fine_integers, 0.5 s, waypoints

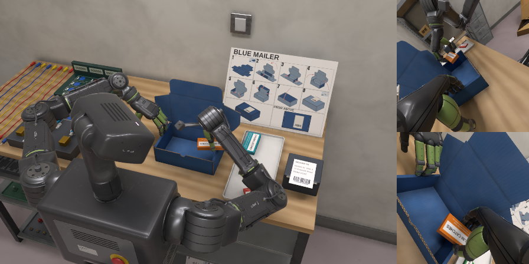R 503 -104 952, 4 -12 -99, 95 32 0, 45, tips 16 16 124, 21 77 125, 4 77 125, -13 76 121, -27 74 109. L 515 146 938, 2 -4 -100, 4 100 -4, 76, tips 15 -1 124, 21 -92 125, 4 -93 125, -12 -93 121, -27 -91 109. Base. Camera -419 -379 1868, 70 25 -67, 31 -95 -3
50263,-10447,95193,17752,24627,-1208,4529,1553,1634,12420,2114,7654,12523,363,7672,12542,-1289,7601,12124,-2710,7414,10895,51497,14585,93792,610,31184,-672,7616,1489,-145,12418,2147,-9242,12506,419,-9281,12514,-1241,-9269,12137,-2708,-9102,10850,0,0,0

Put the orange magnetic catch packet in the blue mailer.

50937,-2861,93193,21305,21776,-1498,3102,1522,2701,12331,2101,7006,12434,367,7363,12495,-1263,7363,12170,-2715,7397,10896,51393,14722,92401,506,31431,52,8048,1459,-136,12416,2147,-9327,12505,127,-10145,12718,-1231,-9119,12131,-2780,-9364,10701,2,8,9
